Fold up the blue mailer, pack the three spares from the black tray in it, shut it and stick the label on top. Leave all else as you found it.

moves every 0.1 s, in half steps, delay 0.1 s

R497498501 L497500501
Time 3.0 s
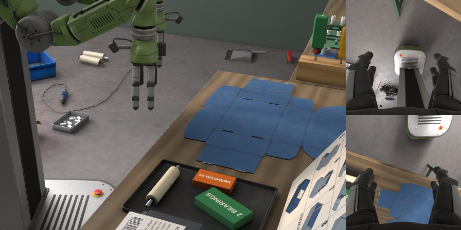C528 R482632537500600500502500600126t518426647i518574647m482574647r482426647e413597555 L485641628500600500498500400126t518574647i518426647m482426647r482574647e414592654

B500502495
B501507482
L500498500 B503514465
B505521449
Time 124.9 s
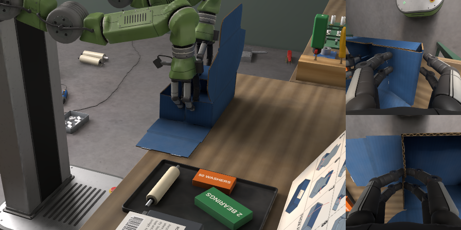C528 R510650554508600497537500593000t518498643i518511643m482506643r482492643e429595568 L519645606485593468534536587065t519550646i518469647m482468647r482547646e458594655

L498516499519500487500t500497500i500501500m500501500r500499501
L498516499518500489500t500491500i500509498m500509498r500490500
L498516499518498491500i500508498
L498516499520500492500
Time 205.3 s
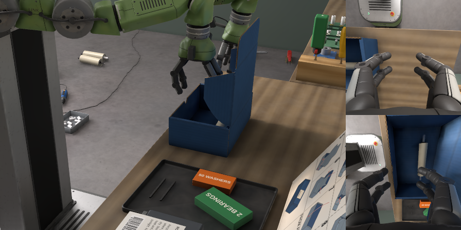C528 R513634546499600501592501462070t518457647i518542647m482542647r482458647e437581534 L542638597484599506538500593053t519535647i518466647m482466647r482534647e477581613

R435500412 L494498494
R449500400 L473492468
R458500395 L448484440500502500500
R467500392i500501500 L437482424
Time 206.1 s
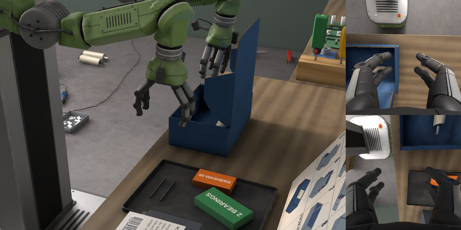C528 R494634507492600504592509462095t518444647i518555647m482555647r482445647e426584525 L529635578486599506539499592053t519535647i518466647m482466647r482534647e469579609

R535504396499474497500 L462502407496500494500
R543506405499460496500 L465514410494500492500
R548508415500450494500 L473534417495500490500
R549508426501446492500 L487560439493500489500
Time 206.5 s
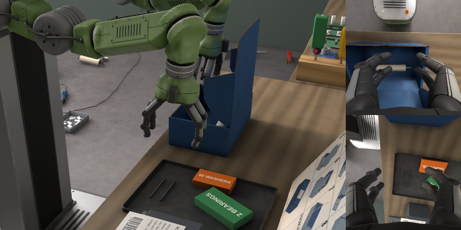C528 R501635486492600504597508478095t518444647i518555647m482555647r482445647e437585516 L521636558492600504539499592053t519535647i518466647m482466647r482534647e467579604

R550506435499444491500 L502582463493500489500
R550508439498444493500 L508596482494500492500
R552508441498442493500 L512592489494500492500
R549508443498442493500 L520560492
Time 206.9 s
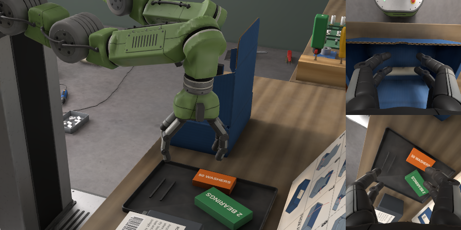C528 R512638471496600502599504516095t518444647i518555647m482556647r482445647e448585507 L521651548498600502539499592053t519535647i518466647m482466647r482534647e466587601

R549506443498442493500 L528524493496500492500
R549506443496444494500 L533502490496500492500
R545506448496448494500 L529498491496500492500
R530504468498466495500 L518498496
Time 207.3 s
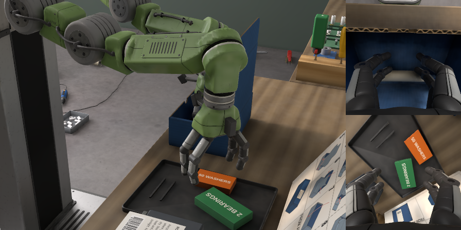C528 R522640459498600501584501554095t518444647i518555647m482556647r482445647e458583499 L526659546502600499538500592053t519535647i518466647m482466647r482534647e468590599

R512500489
hold
L497498503
hold
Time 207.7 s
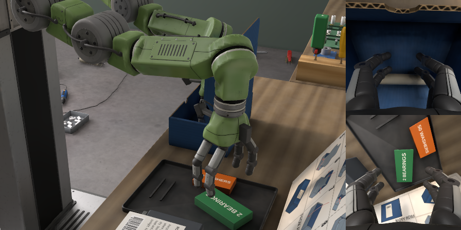C528 R526641455500600500575500566095t518444647i518555647m482556647r482445647e461581496 L529659545504600498538500592053t519535647i518466647m482466647r482534647e469590598

hold
R501498503
R502498505
hold
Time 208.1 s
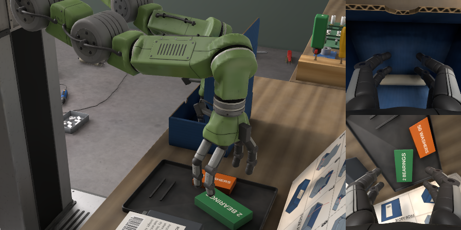C528 R526640455500600500575500566095t518444647i518555647m482556647r482445647e461581496 L529659545504600498538500592053t519535647i518466647m482466647r482534647e469590598

hold
hold
hold
hold
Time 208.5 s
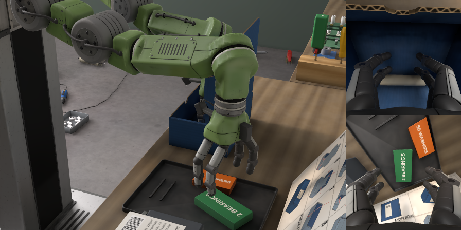C528 R527640455500600500575500566095t518444647i518555647m482556647r482445647e461581496 L529659545504600498538500592053t519535647i518466647m482466647r482534647e469590598

hold
hold
hold
R497524501t500504500i500497500m500497500r500503500 L512498496499500497500
R497552501t500505500i500496500m500496500r500504500 L519492494
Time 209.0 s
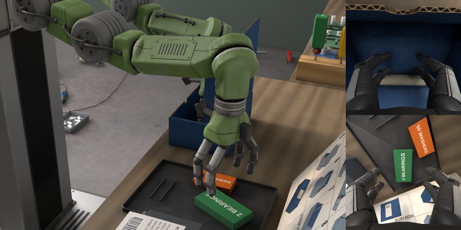C528 R527641455500600500575500566095t518444647i518555647m482555647r482445647e461581496 L529659545505600498538500592053t519535647i518466647m482466647r482534647e469590598

R497568501r500504500e503508499 L498464506499500502500e502506501
R500564500t500503500i500496500m500496500r500504500 L468432521504500508500
R497552501i500496500m500496500r500505500 L453412533506500513500
R497538503i500496500m500496500 L455408540507500515500
